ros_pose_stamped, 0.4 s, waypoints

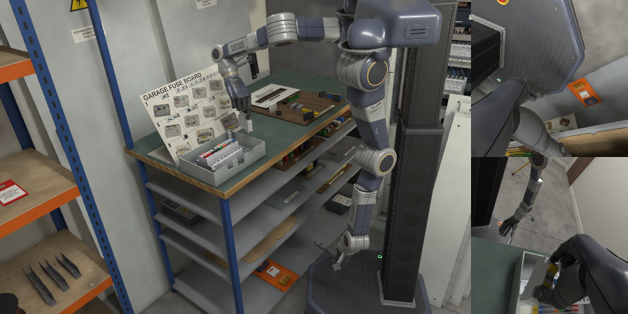R 474 -90 1021, 0 -1 -100, -60 80 0, 26, tips 14 18 124, 14 72 125, 7 45 63, -10 43 56, -22 41 51. L 171 92 512, 73 -58 -38, 49 6 87, 96, tips 15 12 123, 21 -106 124, 4 -106 125, -13 -107 122, -28 -104 102. Base. Camera 162 1231 1616, 23 -84 -50, -97 -21 -10
right_pose: {position: {x: 0.4742, y: -0.0902, z: 1.0211}, orientation: {x: 0.315, y: -0.949, z: 0.003, w: 0.002}}
right_gripper: {position: 0.0258}
right_thumb: {thumb_x: 0.0144, thumb_y: 0.0179, thumb_z: 0.1243}
right_index: {index_x: 0.0141, index_y: 0.0724, index_z: 0.1251}
right_middle: {middle_x: 0.0066, middle_y: 0.0449, middle_z: 0.0630}
right_ring: {ring_x: -0.0102, ring_y: 0.0430, ring_z: 0.0556}
right_little: {little_x: -0.0218, little_y: 0.0415, little_z: 0.0507}
left_pose: {position: {x: 0.1708, y: 0.0925, z: 0.5124}, orientation: {x: 0.671, y: 0.488, z: 0.149, w: 0.538}}
left_gripper: {position: 0.0960}
left_thumb: {thumb_x: 0.0151, thumb_y: 0.0120, thumb_z: 0.1231}
left_index: {index_x: 0.0211, index_y: -0.1057, index_z: 0.1242}
left_middle: {middle_x: 0.0040, middle_y: -0.1062, middle_z: 0.1253}
left_ring: {ring_x: -0.0125, ring_y: -0.1069, ring_z: 0.1216}
left_little: {little_x: -0.0281, little_y: -0.1044, little_z: 0.1022}
base: {forward: 0.0000, left: 0.0000, turn_left: 0.000}

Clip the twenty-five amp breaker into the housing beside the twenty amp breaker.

right_pose: {position: {x: 0.5093, y: -0.0383, z: 1.0211}, orientation: {x: 0.483, y: -0.875, z: 0.001, w: 0.001}}
right_gripper: {position: 0.0106}
right_thumb: {thumb_x: 0.0159, thumb_y: 0.0333, thumb_z: 0.1217}
right_index: {index_x: 0.0165, index_y: 0.0558, index_z: 0.1212}
right_middle: {middle_x: 0.0066, middle_y: 0.0450, middle_z: 0.0631}
right_ring: {ring_x: -0.0106, ring_y: 0.0425, ring_z: 0.0561}
right_little: {little_x: -0.0214, little_y: 0.0415, little_z: 0.0507}
left_pose: {position: {x: 0.1707, y: 0.0922, z: 0.5125}, orientation: {x: 0.671, y: 0.488, z: 0.149, w: 0.538}}
